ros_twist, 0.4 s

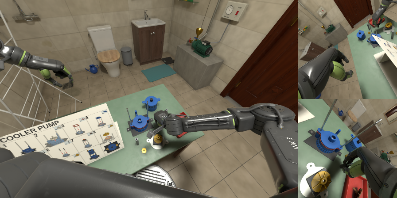R 389 9 89, 9 -9 -99, 81 58 3, 9, tips 15 33 124, 24 56 125, 6 58 125, -10 41 57, -21 40 52. L 384 481 337, 0 0 -100, -72 70 -1, 17, tips 15 -24 124, 15 -70 125, 7 -43 74, -10 -41 67, -21 -39 60. Base. Head 11 50. Camera 98 17 662, 63 12 -77, 19 -98 0

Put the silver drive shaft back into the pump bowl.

right_twist: {linear: {x: -0.081, y: 0.169, z: 0.085}, angular: {x: 0.00, y: 0.00, z: 0.00}}
right_gripper: {position: 0.000}
right_thumb: {thumb_x: 0.000, thumb_y: 0.000, thumb_z: 0.000}
right_index: {index_x: 0.000, index_y: 0.000, index_z: 0.000}
right_middle: {middle_x: 0.000, middle_y: 0.000, middle_z: 0.000}
right_ring: {ring_x: 0.000, ring_y: 0.003, ring_z: -0.002}
right_little: {little_x: 0.000, little_y: 0.000, little_z: 0.000}
left_twist: {linear: {x: 0.000, y: 0.000, z: 0.000}, angular: {x: 0.00, y: 0.00, z: 0.00}}
left_gripper: {position: 0.017}
left_thumb: {thumb_x: 0.000, thumb_y: 0.000, thumb_z: 0.000}
left_index: {index_x: 0.000, index_y: 0.000, index_z: 0.000}
left_middle: {middle_x: 0.000, middle_y: 0.000, middle_z: 0.000}
left_ring: {ring_x: 0.000, ring_y: 0.000, ring_z: 0.000}
left_little: {little_x: 0.000, little_y: 0.000, little_z: 0.000}
cmd_vel: {linear: {x: 0.000, y: 0.000}, angular: {z: 0.000}}
head: {pan: 0.00, tilt: 0.00}
